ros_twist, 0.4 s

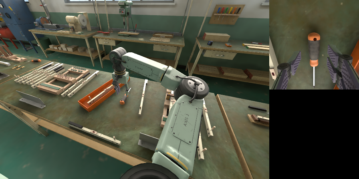R 663 270 96, 0 0 -100, -3 100 0, 52. Base. Camera 235 29 539, 71 26 -66, 34 -94 0

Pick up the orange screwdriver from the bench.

twist: {linear: {x: 0.022, y: 0.000, z: -0.151}, angular: {x: -0.01, y: 0.02, z: 0.02}}
gripper: {position: 0.052}
cmd_vel: {linear: {x: 0.000, y: 0.000}, angular: {z: 0.000}}
